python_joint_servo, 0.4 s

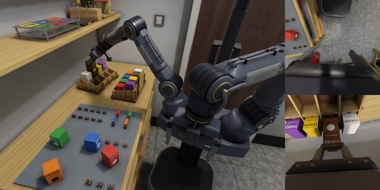R joints 89 20 -23 77 52 32 -54, -35 -831 188, 6 -67 -74, 100 9 0, 49. L joints -41 36 -4 74 -14 83 41, 445 -33 267, 0 0 -100, 0 100 0, 110. Torso joints 498. Base. Camera 777 -37 655, -75 -34 -57, -44 89 5
right.servo_j([1.545, 0.356, -0.401, 1.352, 0.915, 0.560, -0.943])
right.gripper.move(0.049)
left.servo_j([-0.714, 0.631, -0.061, 1.289, -0.239, 1.446, 0.718])
left.gripper.move(0.110)
torso.move(0.498)
base.move(0.000, 0.000, 0.000)

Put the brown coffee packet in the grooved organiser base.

right.servo_j([1.611, 0.427, -0.303, 1.405, 1.066, 0.457, -1.122])
right.gripper.move(0.045)
